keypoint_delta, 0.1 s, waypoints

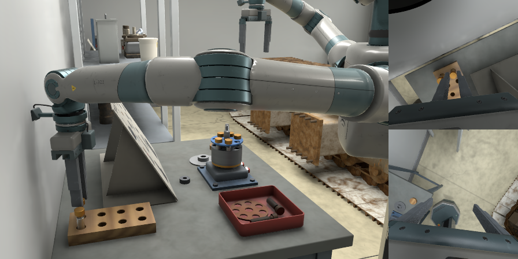R 255 136 1561, 0 100 0, 82 0 58, 128. L -266 393 745, 0 100 0, 2 0 100, 24. Base. Camera 470, 0 30 95, 100 1 0

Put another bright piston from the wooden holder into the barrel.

R500501500500499502500499502 L500500500500499488500500512 B500500500
